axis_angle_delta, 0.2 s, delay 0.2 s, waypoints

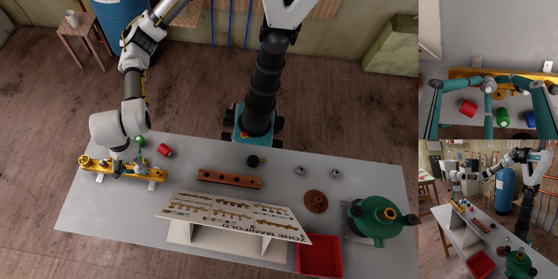R 560 -417 92, 0 1 -100, -42 -91 -1, 27, tips 0 -20 199, 17 10 199, -18 10 199. Base. Camera 825 -108 947, -44 -9 -89, -18 98 -2

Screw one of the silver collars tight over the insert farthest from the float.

position: -0.1 0.0 0.0; rotation: -0.01 0.01 -1.00 18.9; gripper: 1.3; thumb: 0.0 0.8 -0.2; index: -1.3 -0.7 -0.4; middle: 1.1 -0.6 -0.3
base: 0.0 0.1 0.0
